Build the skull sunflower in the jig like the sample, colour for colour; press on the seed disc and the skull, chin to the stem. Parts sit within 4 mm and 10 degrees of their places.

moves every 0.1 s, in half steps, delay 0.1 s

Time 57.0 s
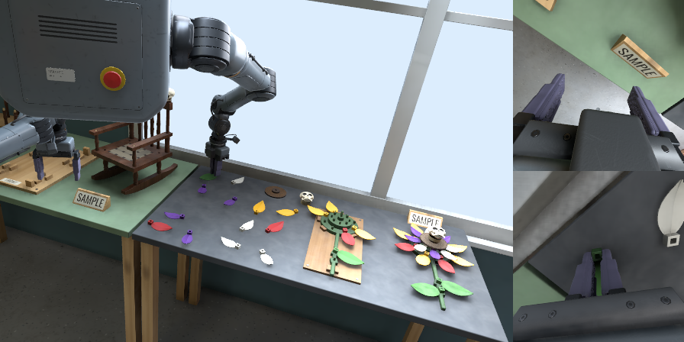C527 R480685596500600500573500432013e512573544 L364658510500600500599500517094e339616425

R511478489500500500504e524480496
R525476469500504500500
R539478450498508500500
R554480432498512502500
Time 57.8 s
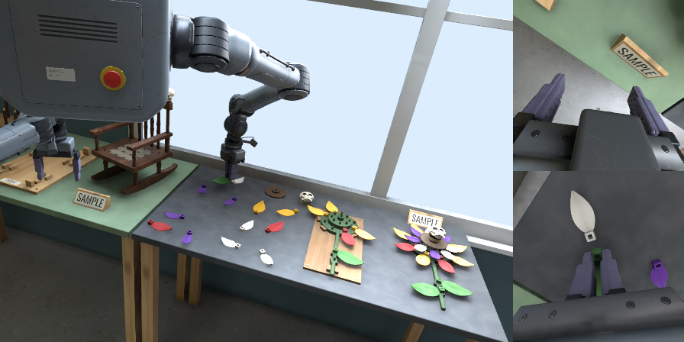C527 R498676575500600501563501423013e536565530 L364658510500600500599500517094e339616425

R564490419498518500500
R566492417498516500500
R564494419500516500500
R564494419500516500500
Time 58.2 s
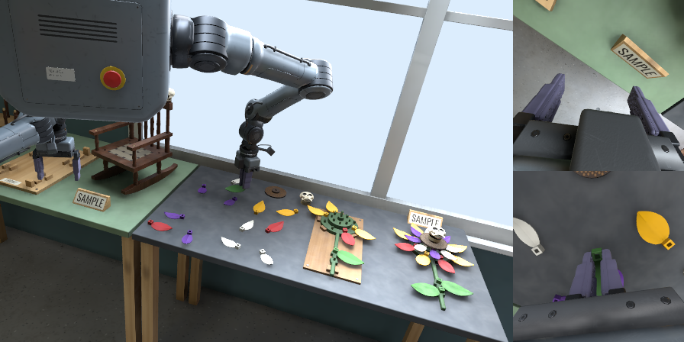C527 R512674556500600500552500415013e549558515 L364658510500600500599500517094e339616425

R564494419500516500500
R564496419500516502500
R564496419500516502500
R564496419500516500500
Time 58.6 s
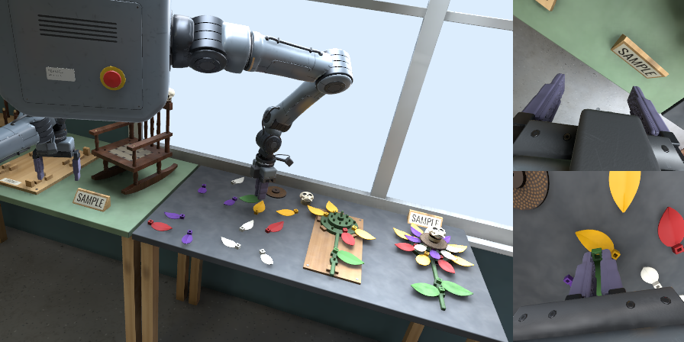C527 R527673538500600500541501409013e557548500 L364658510500600500599500517094e339616425

R566498417500518500500
R566498419500518500500
R564498419500516500500e508460455
R564498419500516500500e504466459
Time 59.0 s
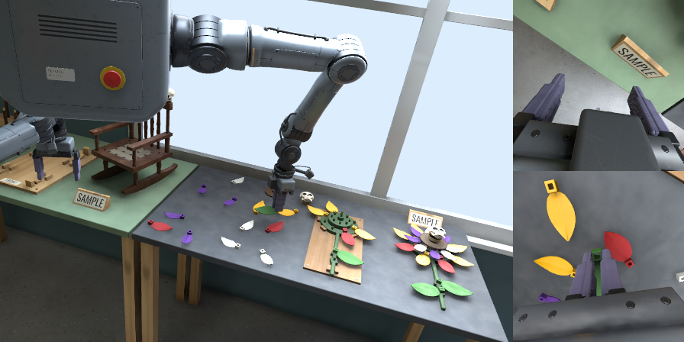C527 R541673520500600500529500404013e560538489 L364658510500600500599500517094e339616425

R564498419500516500500e502470462
R564500417500516500500e501472470
R564502419500518500500
R566502419500518500500
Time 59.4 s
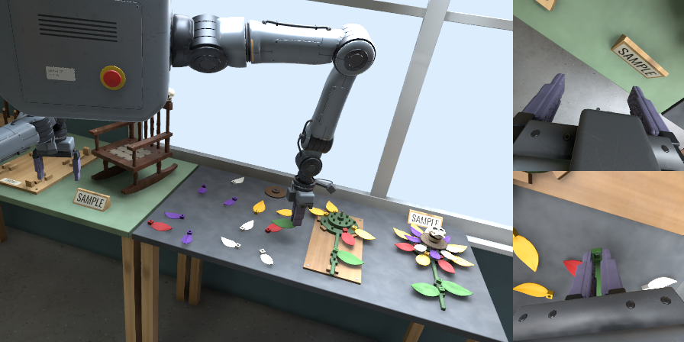C527 R556672502500600500516500401013e560531481 L364658510500600500599500517094e339615425

R566502419500516500500
R564504419500516500500
R563506421500516500500
R555508430500512500500
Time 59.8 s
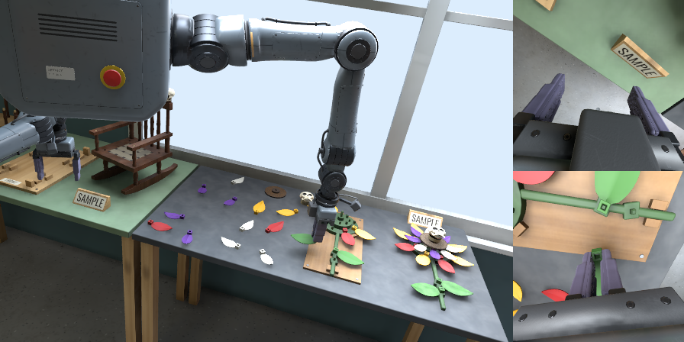C527 R570673483500600500503500400013e560528479 L364658510500600500599500517094e339615425

R545510443500506498500
R530512463e500522520
R516512480e500518518
R507508491e499510512
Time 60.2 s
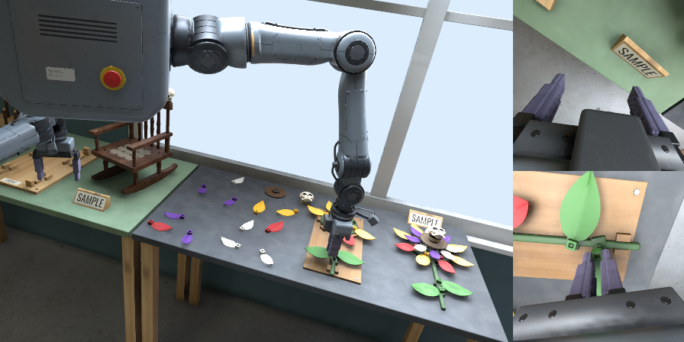C527 R579676472500600500499500400013e560532482 L364658510500600500599500517094e339616425

Re500506504
hold
hold
R498502502
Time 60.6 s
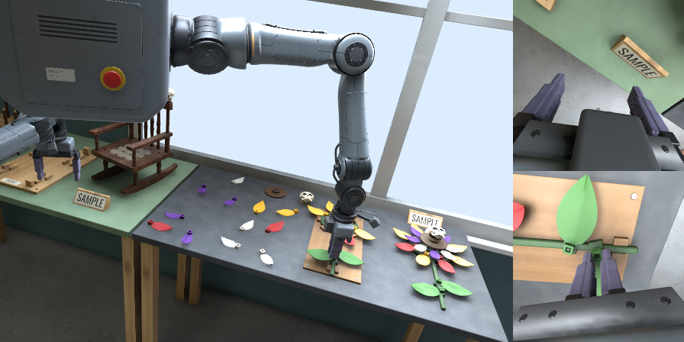C527 R580676472500600500499500400013e560534483 L364658510500600500599500517094e339616425

R498506502
R500508502
R500506500500502502500
R500508500
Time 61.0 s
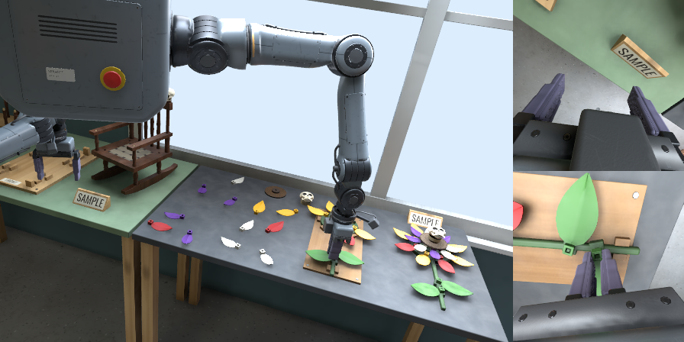C527 R579678472500600500499500400013e560535483 L364658510500600500599500517094e339616425

R500510500500500500500
R500510500e499512514 Le502500500
R500510500
hold
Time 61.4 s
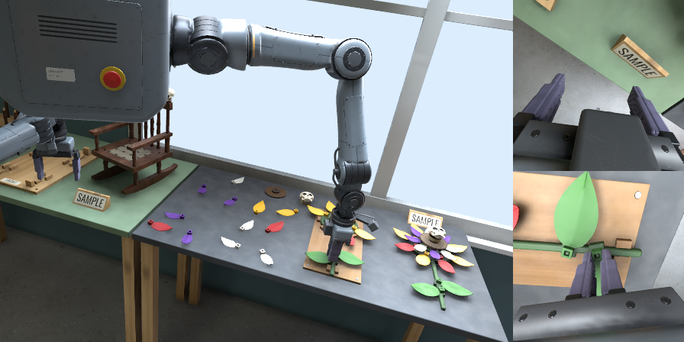C527 R579680472500600500498500400013e560537485 L364658510500600500599500517094e339616425

hold
R500504500500500500510
R500504500500500500508
hold
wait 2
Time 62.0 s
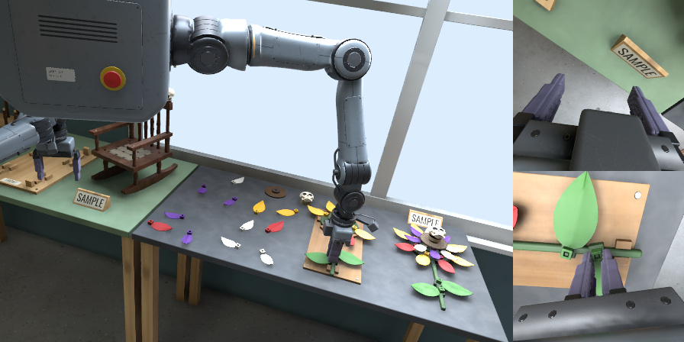C527 R580680472500600500498500400021e560538486 L364658510500600500599500517094e339616425

hold
R498498500
R498488500
R496478502500498500500
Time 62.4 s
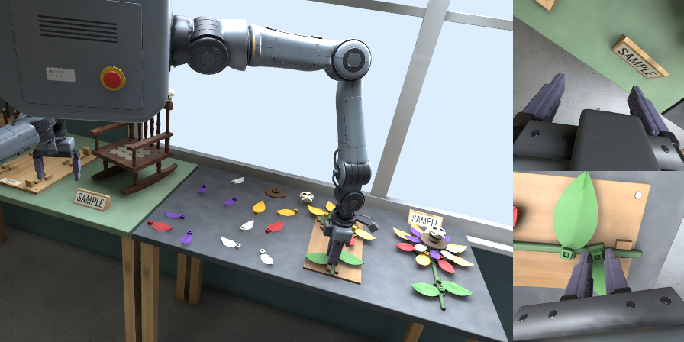C527 R579680472500600500498500400021e560538486 L364658510500600500599500517094e339616425

R483472516500492500500
R465476530500482500506
R448484541500474500500
R440490546500468500500
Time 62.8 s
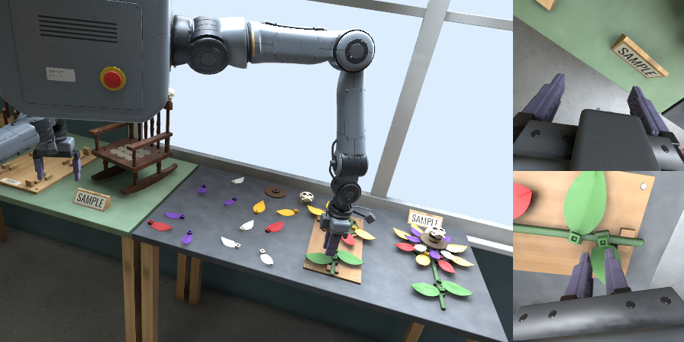C527 R575675476500600500505500400021e560531483 L364658510500600500599500517094e339616425

R440494548500466500500
R438498548500466500500
R438502548500466500500
R438504548500466500500
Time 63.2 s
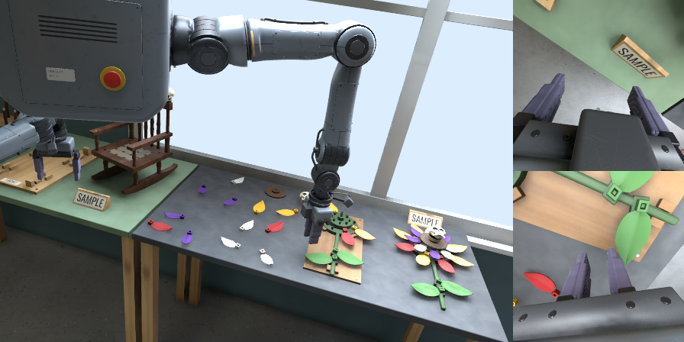C527 R562673486500600500530500405027e560528483 L364658510500600500599500517094e339616425

R438506548500468500500
R438508548500468502500
R438512548500466502500
R440514548500466500500
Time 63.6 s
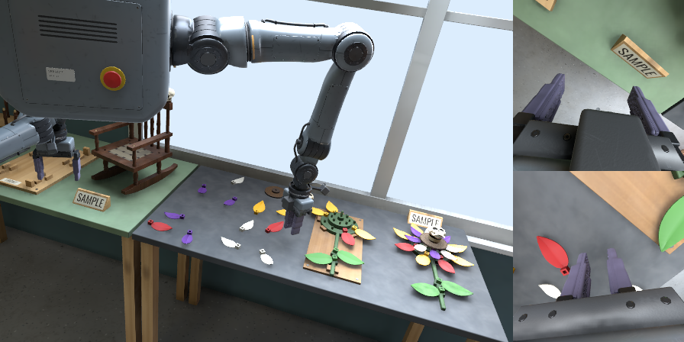C527 R548674497500600500554500416027e560530485 L364658510500600500599500517094e339616425

R448518541500472500500
R457520534500480500500
R472518523500490500500
R485516512500496500500
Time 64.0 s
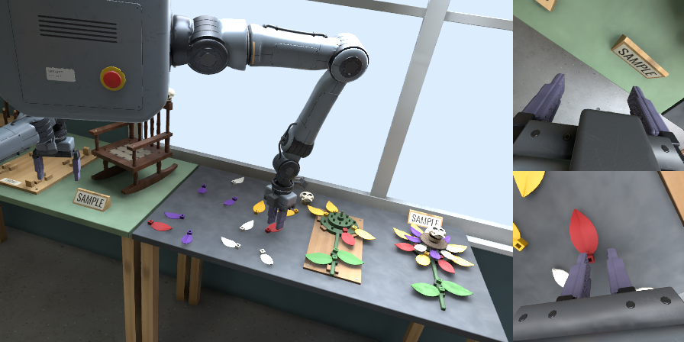C527 R537678506500600500571500429027e560538489 L364658510500600500599500517094e339616425

R494510505
hold
hold
R500510500500502500500
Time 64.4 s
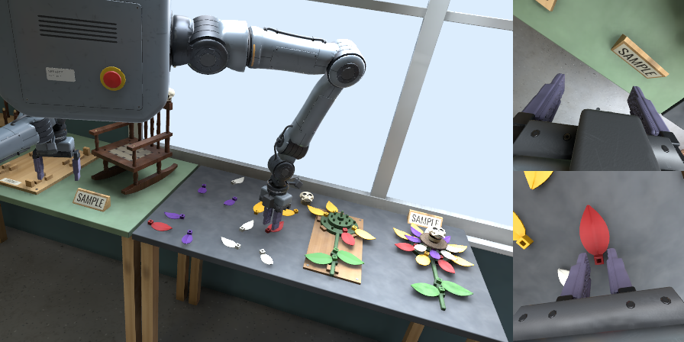C527 R535680508500600500572500431027e559541491 L364658510500600500599500517094e339616425

R500520500500504500500
R498520500
R500516500
hold
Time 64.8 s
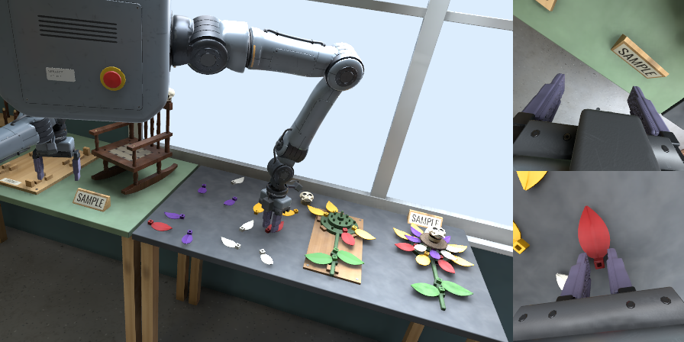C527 R534684508500600500571500429027e559544492 L364658510500600500599500517094e339616425

R500502500
R500500500500500500483
hold
hold
hold
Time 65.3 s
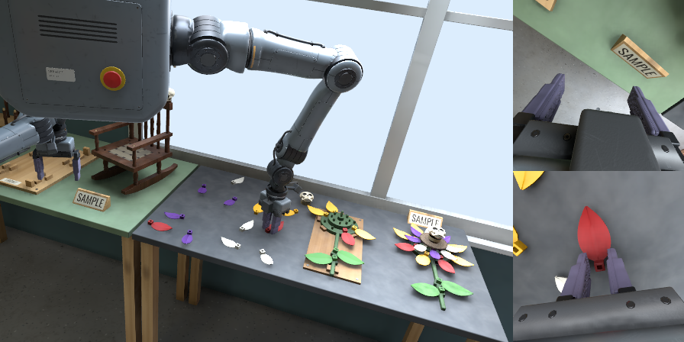C527 R534685508500600500571500429027e559545492 L364658510500600500599500517094e339616425

hold
hold
R502498500500500500496
R504488502500500500496
R508476503500500500504
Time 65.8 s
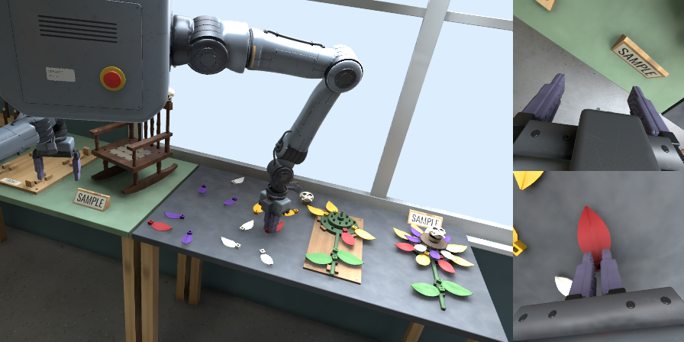C527 R534685508500600500571500429013e559544492 L364658510500600500599500517094e339616425

R527468511
R548464519500498500500
R567466528500496500500
R580468532500496500500
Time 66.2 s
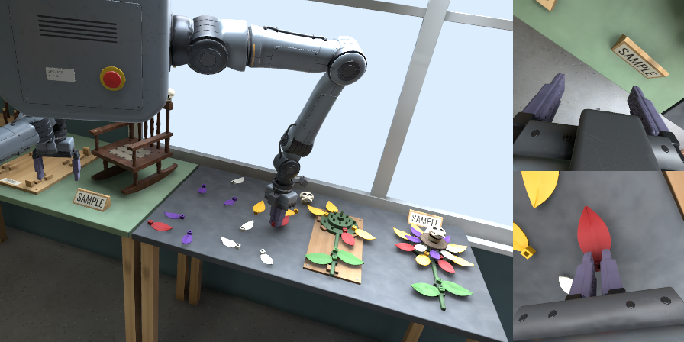C527 R540678510500600500571500430013e560538490 L364658510500600500599500517094e339616425

R586472534500496500500
R588478534500496500500
R588482536500496500500
R588484534500496500500
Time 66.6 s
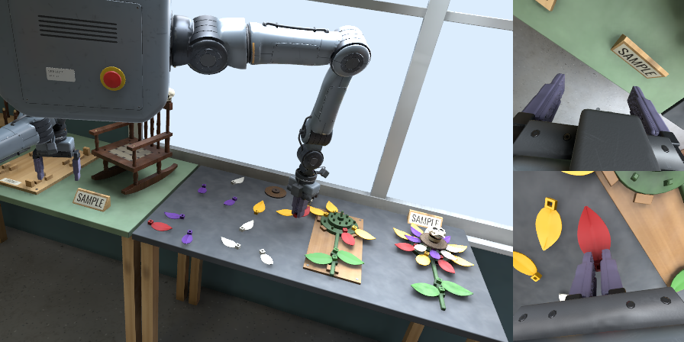C527 R559672518500600500573501432013e560533488 L364658510500600500599500517094e339616425

R588488536500496498500
R588492536500496498500
R588494536500496500500
R590498535500496500500
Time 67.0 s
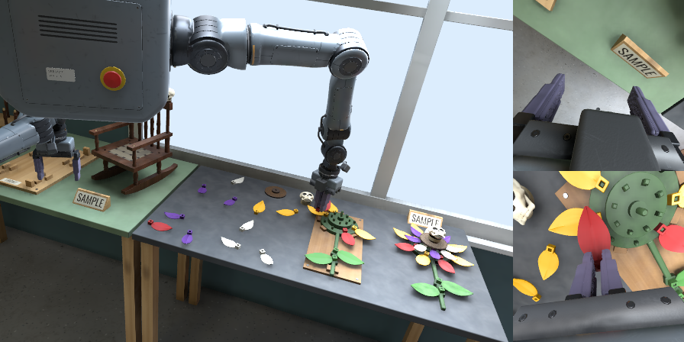C527 R579669525500600500576500434013e560535490 L364658510500600500599500517094e339616425

R590506533500496498500
R586514534500496498500
R571522527
R554528521500498498500
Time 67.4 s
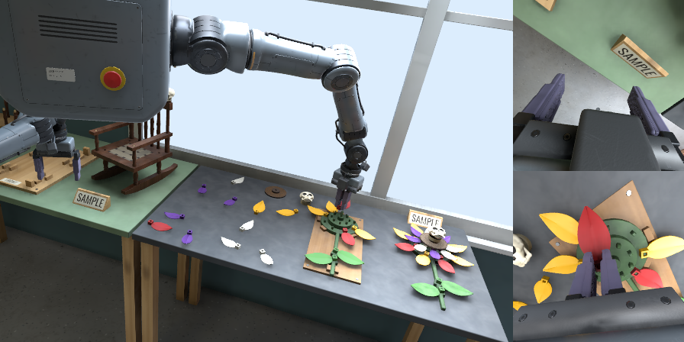C527 R599670533499600500578500437013e558547496 L364658510500600500599500517094e339616425

R533528513
R515524507e482532522
hold
R502502500
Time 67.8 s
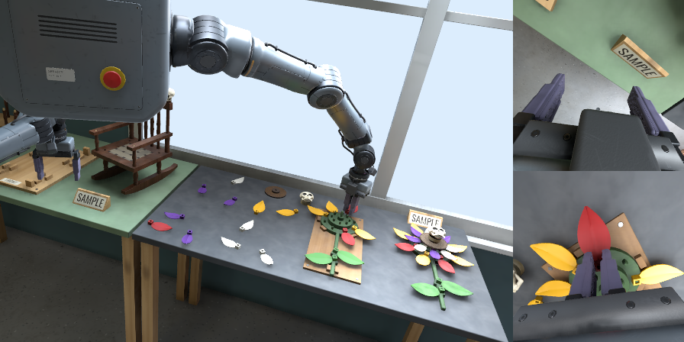C527 R606676536500600500578500438013e553560503 L364658510500600500599500517094e339616425

hold
hold
R500502502
R500504502
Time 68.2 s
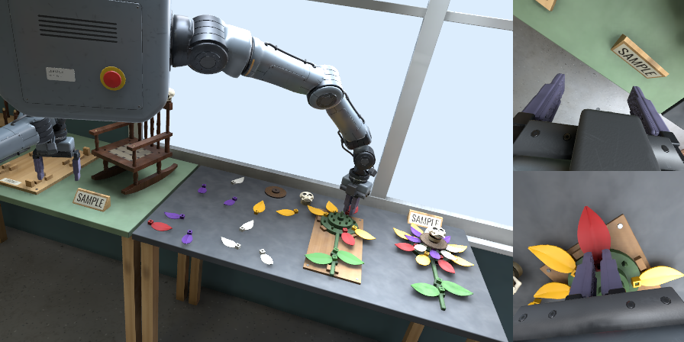C527 R606676536500600500578500438013e553560503 L364658510500600500599500517094e339616425

R498506500
R500508500
R500510500
R500510500
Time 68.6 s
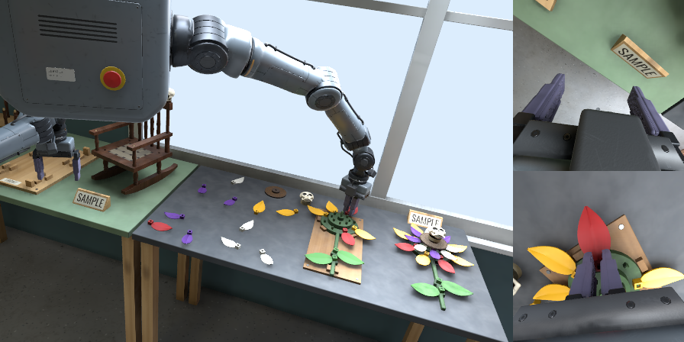C527 R606678536500600500578500438013e552562504 L364658510500600500599500517094e339616425

R500510500
R500510500
R500506500
hold
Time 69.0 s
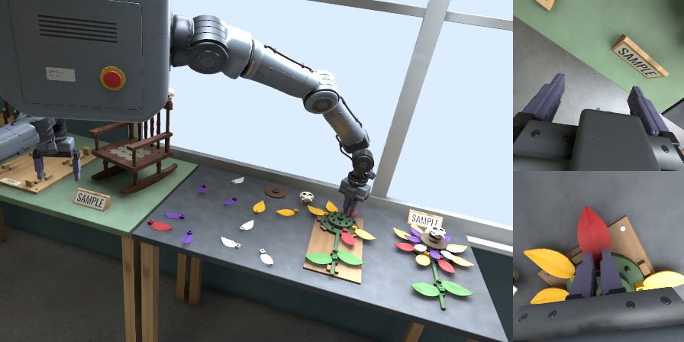C527 R606680536500600500578500438013e551564505 L364658510500600500599500517094e339616425

hold
R500504500500500500510
R500504500500500500508
hold
hold
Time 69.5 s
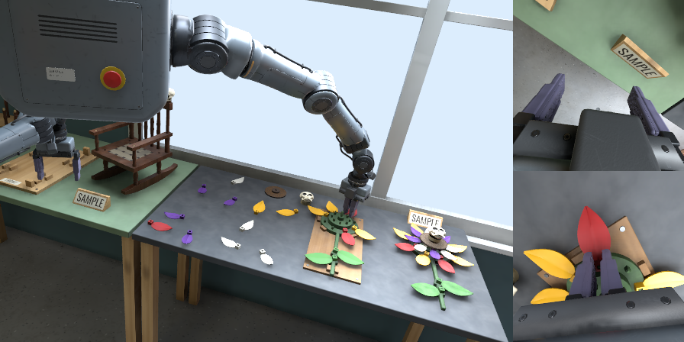C527 R606680536500600500578500438013e551564505 L364658510500600500599500517094e339616425

hold
hold
R500494500
R498480500
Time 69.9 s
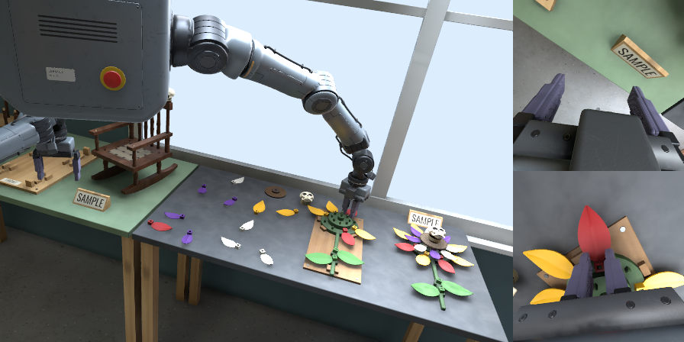C527 R606680536500600500578500438021e551565505 L364658510500600500599500517094e339616425

R488466497500498500506
R467456491500494500500
R438458486500486502500
R414468480500474502500
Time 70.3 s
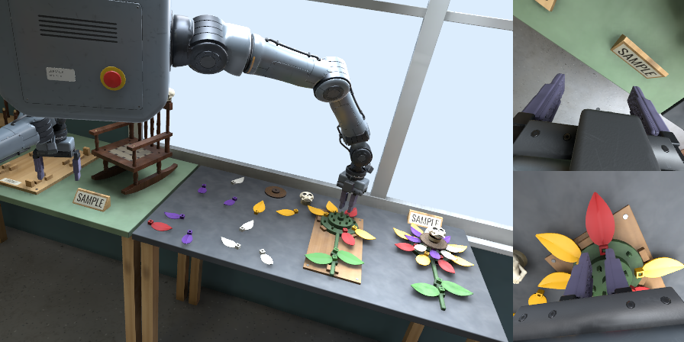C527 R601672535500600500580500440027e556554500 L364658511500600500599500517094e339616425

R397478478500466500500
R393484476500464502500
R393490476500464502500
R393494476500464502500
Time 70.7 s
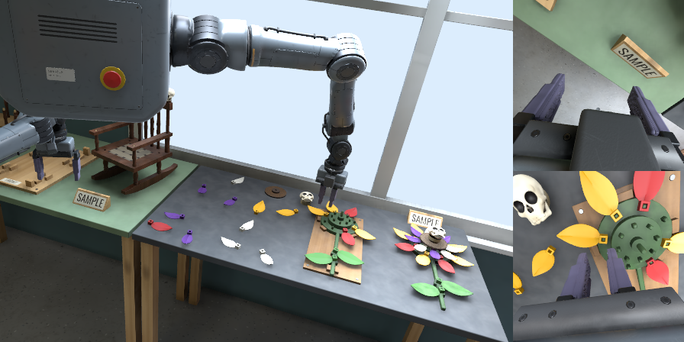C527 R579667530501600500593500463027e559537491 L364658510500600500599500517094e339616425

R393498476500464502500
R395500476500464502500
R395500478498464502500
R395502478498464500500
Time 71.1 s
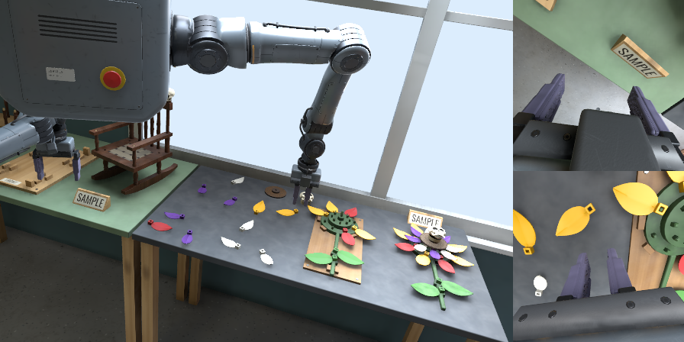C527 R556667525500600500599500490027e560532488 L364658510500600500599500517094e339616425

R395504476500464500500
R395504476500464502500
R395506476500464502500
R395506478500464500500
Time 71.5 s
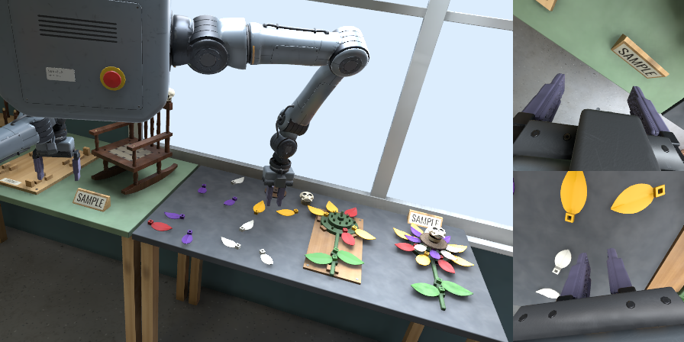C527 R532667520500600500598500518027e560533489 L364658510500600500599500517094e339616425

R395506478500464500500
R395508478500464500500
R397510476500464500500
R397510476500464500500
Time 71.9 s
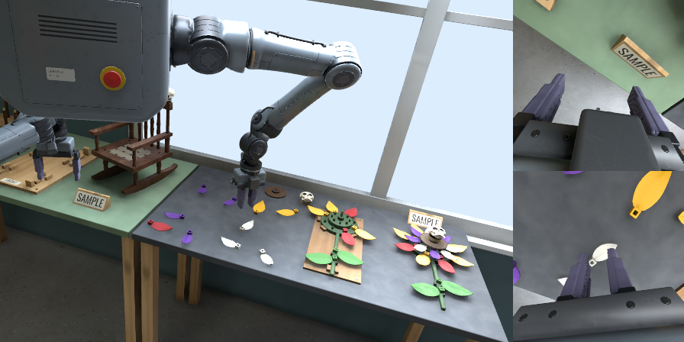C527 R509669515500600500589500545027e559543494 L364658510500600500599500517094e339616425

R395510478498464500500e476578545
R395510478498464500500e467584550
R396510480500464500500
R397514474500464500500
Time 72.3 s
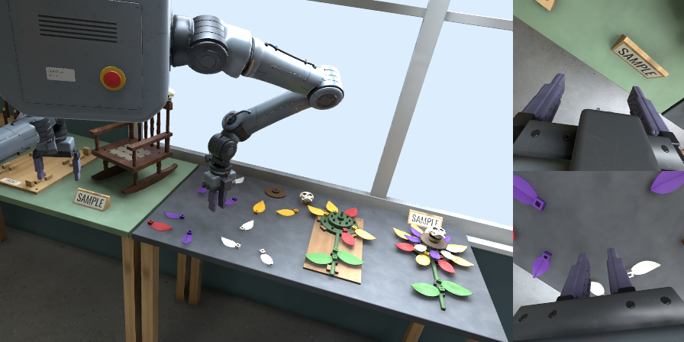C527 R486671510500600500573500568027e553560503 L364658511500600500599500517094e339616425

R397514476500464500500
R397514478500466500500
R395516478500466500500
R397520478500464500500e387584553
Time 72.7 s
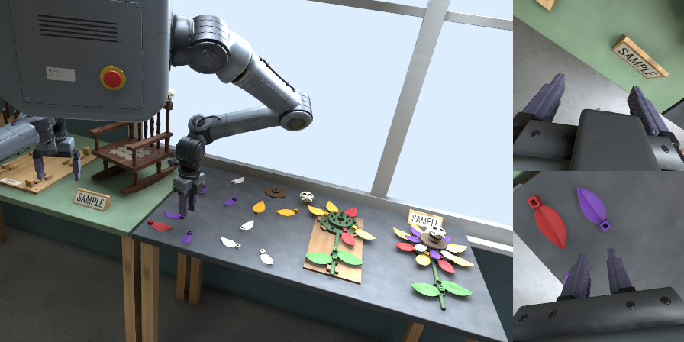C527 R463674505500600500552500585027e538582514 L364658510500600500599500517094e339616425

R405520477500470500500e385560560
R420518482500482500500e393534559
R443518488498490500500e418514544
R465516491e450506525
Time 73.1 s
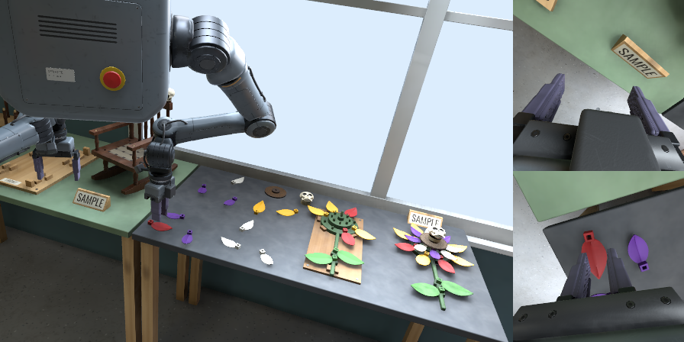C527 R443679501500600500535500594027e514596526 L364658510500600500599500517094e339616425

R483510496500500500500e475504511
hold
hold
R500500500
hold
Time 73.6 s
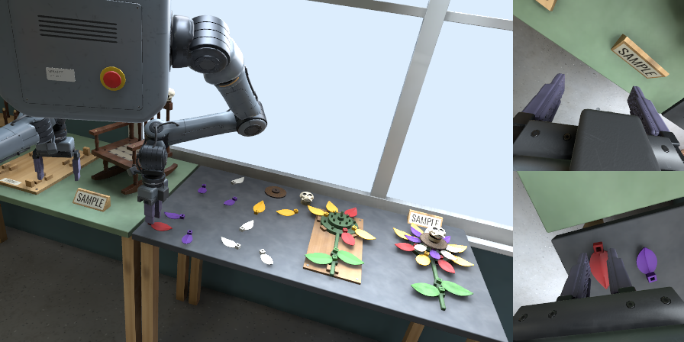C527 R440680500500600500534500594027e507597530 L364658510500600500599500517094e339616425

R500506500
R500516504500502500500
R501520506
R500516502
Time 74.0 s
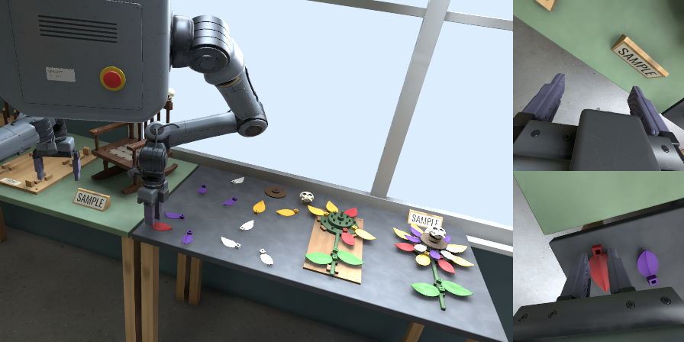C527 R439683500500600500535500594027e507597529 L364658510500600500599500517094e339616425

R500510500
R500506500
hold
hold
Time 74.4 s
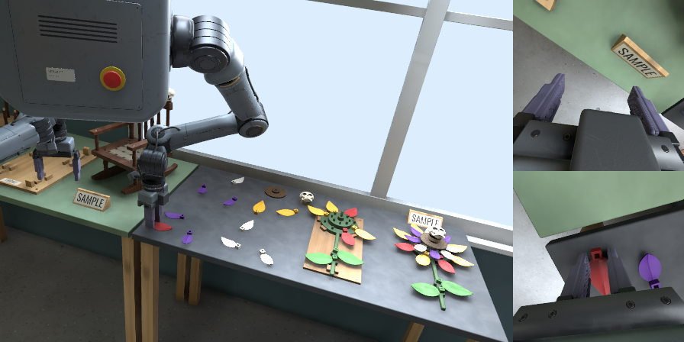C527 R439685500500600500535500594027e508597528 L364658510500600500599500517094e339616425

R500498500500500500483
hold
hold
hold
hold
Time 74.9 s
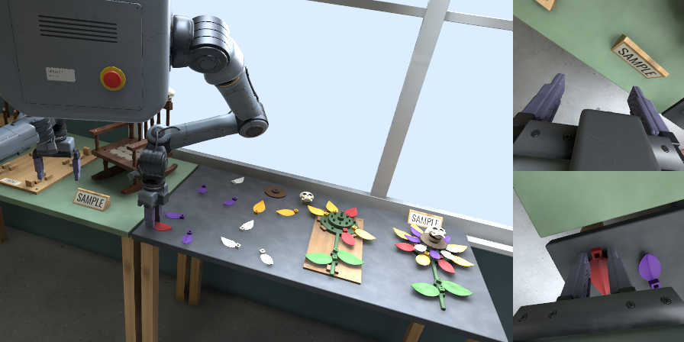C527 R439685500500600500535500594027e508597528 L364658510500600500599500517094e339616425

hold
R500500500500500500496
R500500500500500500496
R502496502500500500504
R510486501
R522480504500506500500
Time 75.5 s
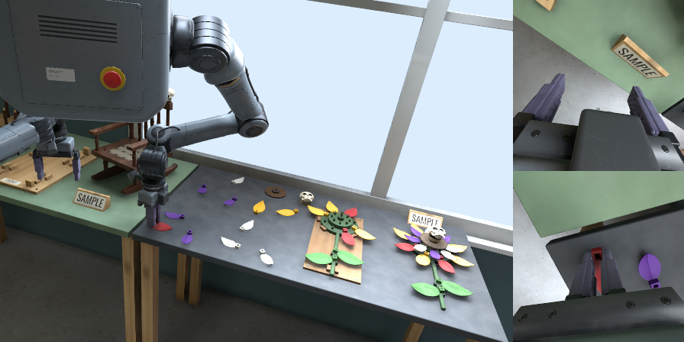C527 R440684501500600500535500594013e508597529 L364658510500600500599500517094e339616425

R539484506500514500500
R551488507500524500500
R559488506500532500500
R561488508500536500500
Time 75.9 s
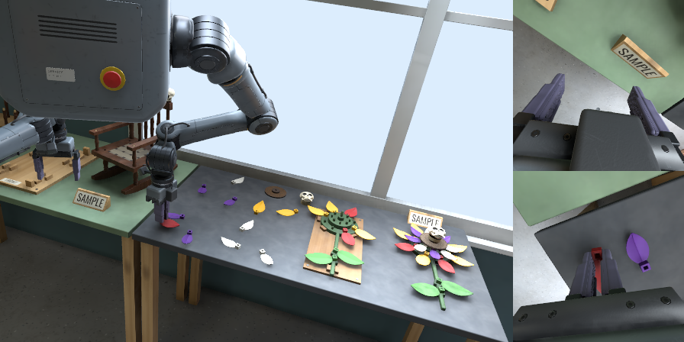C527 R447681502500600500545500589013e517593527 L364658510500600500599500517094e339616425

R561490510500536500500
R563492510500536500500
R563494510500536500500
R563494510500536500500
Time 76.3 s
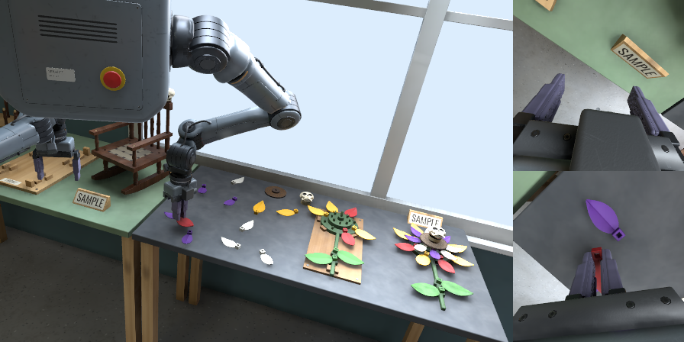C527 R461678504500600500568500574013e532584520 L364658510500600500599500517094e339616425

R561492510500534500500
R561494510500534500500
R561494510500536500500
R561494508500536500500
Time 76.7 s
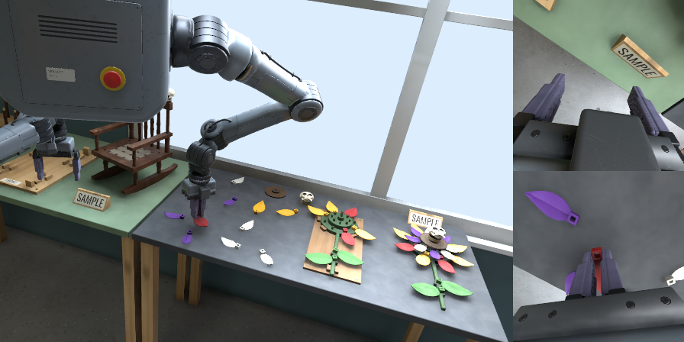C527 R475677506500600500585500553013e545573512 L364658510500600500599500517094e339616425

R563496508500536500500
R563496510500536500500
R561496510500536500500
R561496510500536500500
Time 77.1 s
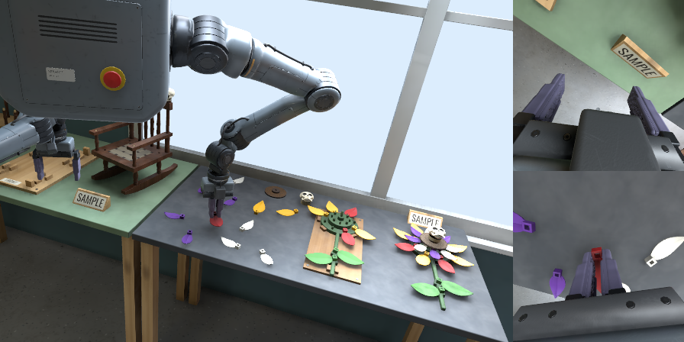C527 R489676508500600500596500527013e553561504 L364658510500600500599500517094e339616425

R561496510500536500500
R563496510500536500500
R563496508500536500500
R561496510500536500500
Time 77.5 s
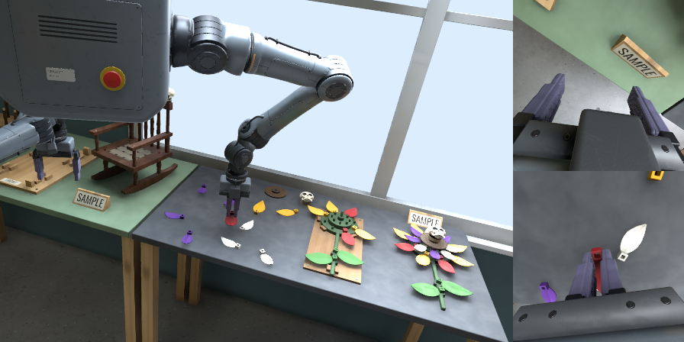C527 R503675510500600500600500499013e557551498 L364658510500600500599500517094e339616425

R561496510500536500500
R561498510500536500500
R563498510502536500500
R563498508500536500500
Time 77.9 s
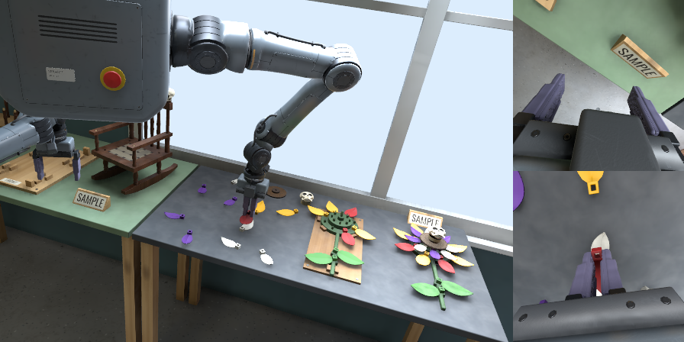C527 R517674512500600500596500471013e559543493 L364658510500600500599500517094e339616425

R561498508500536500500
R561498510500534500500
R563498510500536500500
R563498512500536500500
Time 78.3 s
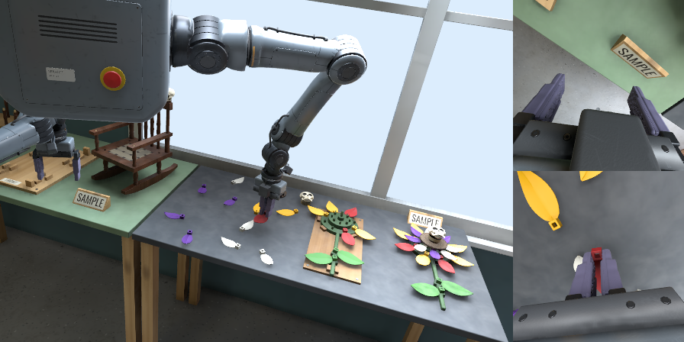C527 R531674514500600500584500446013e560538490 L364658510500600500599500517094e339616425

R563498510500536500500
R561498510500536500500
R561500508500536498500
R561500510500536498500e503502490
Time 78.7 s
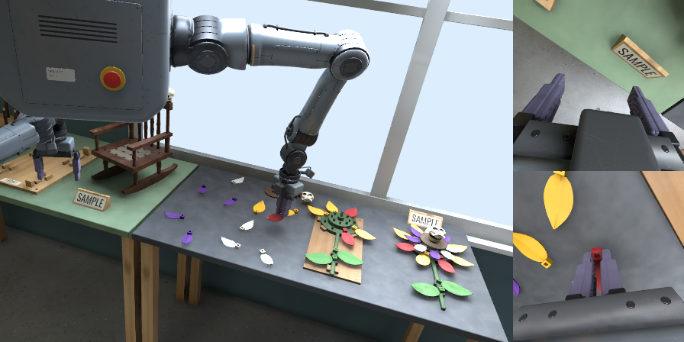C527 R545673516499600500565500424013e560535488 L364658510500600500599500517094e339616425

R563500510500534500500e501500490
R563500510500534500500
R563502508500536500500
R561502510500536500500
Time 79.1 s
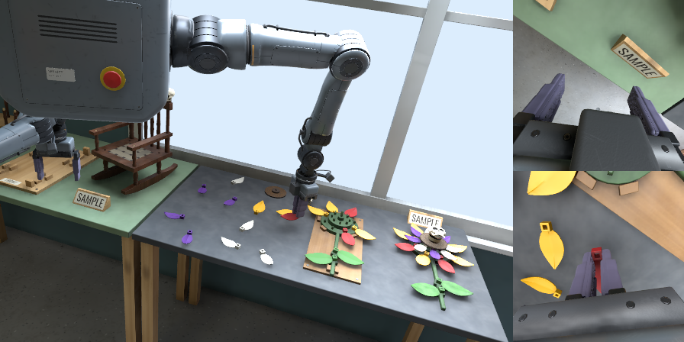C527 R559673519500600500543500409013e560535487 L364658510500600500599500517094e339616425

R561504508500536498500
R559504508500532498500
R557506508500522500500
R547510507500512500500
